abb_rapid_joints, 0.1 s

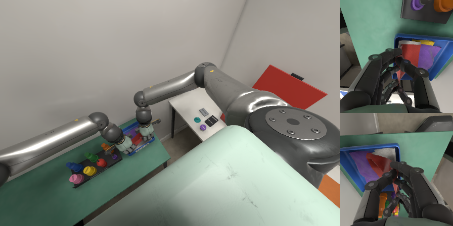R joints 71 30 -100 98 -66 -17 -28, 460 -95 100, 0 11 -99, -100 -4 -1, 0, tips 0 -8 146, 23 -4 144, 0 8 149, -23 -3 145. L joints 71 18 -102 92 -67 -17 -15, 451 16 98, 0 -11 -99, 100 5 -1, 0, tips 0 8 145, 23 3 145, 0 -8 149, -23 4 145. Torso joints 874. Base. Camera 116 -41 810, 48 -32 -82, -55 -83 0
T_ROB_R: MoveAbsJ [70.5,29.8,-100.1,97.6,-66.1,-17.1,-28.1], vmax, fine, tool0;
T_ROB_R: g_MoveTo 0.0;
T_ROB_R: Set_thumb [0.0,-7.8,145.6];
T_ROB_R: Set_index [23.0,-4.3,144.4];
T_ROB_R: Set_middle [0.0,7.5,148.6];
T_ROB_R: Set_ring [-23.0,-2.7,145.3];
T_ROB_L: MoveAbsJ [71.4,17.7,-102.1,92.4,-66.6,-16.7,-15.3], vmax, fine, tool0;
T_ROB_L: g_MoveTo 0.0;
T_ROB_L: Set_thumb [0.0,8.0,144.9];
T_ROB_L: Set_index [23.0,2.9,144.8];
T_ROB_L: Set_middle [0.0,-7.7,148.7];
T_ROB_L: Set_ring [-23.0,3.7,145.0];
Set_torso [873.7];
Set_base [0.0,0.0,0.0];

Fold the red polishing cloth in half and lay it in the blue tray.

T_ROB_R: MoveAbsJ [70.3,30.3,-100.2,98.6,-66.0,-17.6,-27.7], vmax, fine, tool0;
T_ROB_R: Set_thumb [0.0,3.4,140.2];
T_ROB_R: Set_index [23.0,-4.0,144.5];
T_ROB_R: Set_middle [0.0,-2.7,144.6];
T_ROB_R: Set_ring [-23.0,-3.6,144.9];
T_ROB_L: MoveAbsJ [71.1,17.8,-102.2,92.9,-66.6,-17.2,-14.9], vmax, fine, tool0;
T_ROB_L: Set_thumb [0.0,0.2,141.4];
T_ROB_L: Set_index [23.0,3.0,144.8];
T_ROB_L: Set_middle [0.0,2.4,144.4];
T_ROB_L: Set_ring [-23.0,4.1,145.1];
Set_base [0.0,0.1,0.0];
